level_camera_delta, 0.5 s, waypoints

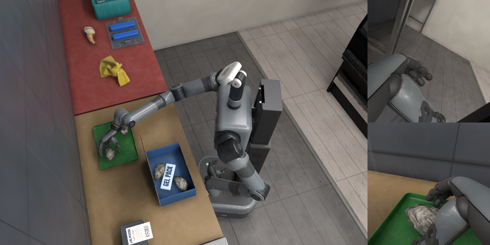R -446 1490 804, 9 81 -58, -95 -10 -28, 75, tips 17 1 124, 28 93 125, 6 93 124, -13 40 66. L 203 1809 866, 66 46 59, 70 -10 -71, 65, tips 17 -6 124, 27 -87 125, 6 -87 124, -13 -40 67. Base. Camera 2343, -2 83 56, 100 2 0

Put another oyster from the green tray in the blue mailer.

R501509495500500500500t500500500i500500500m500501500r500500500 L500500500500500500501t500500500i500500500m500501500r500500500 B500500500
